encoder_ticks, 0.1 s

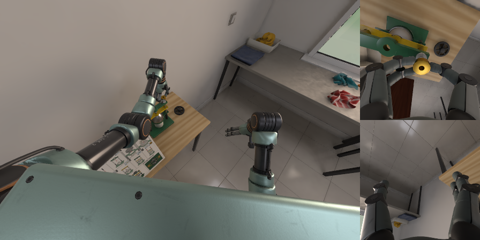R joints 0 7 127 1 -110 -89, 436 -284 263, 27 -11 -96, 1 99 -11, 126, tips 0 -75 146, 12 74 147, -12 74 147. L joints 46 -6 57 -5 -103 159, 637 180 253, 0 0 -100, 91 -42 0, 22, tips 0 24 130, 12 -16 131, -12 -14 131. Torso joints 895. Base. Camera 123 8 842, 53 6 -85, 12 -99 0
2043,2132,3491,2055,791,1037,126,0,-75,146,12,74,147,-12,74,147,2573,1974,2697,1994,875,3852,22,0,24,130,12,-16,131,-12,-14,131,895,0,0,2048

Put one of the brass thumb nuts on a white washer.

2043,2132,3491,2055,791,1037,126,0,-75,146,12,74,147,-12,74,147,2573,1975,2693,1995,879,3852,7,0,16,126,12,-9,128,-12,-7,128,895,0,0,2048
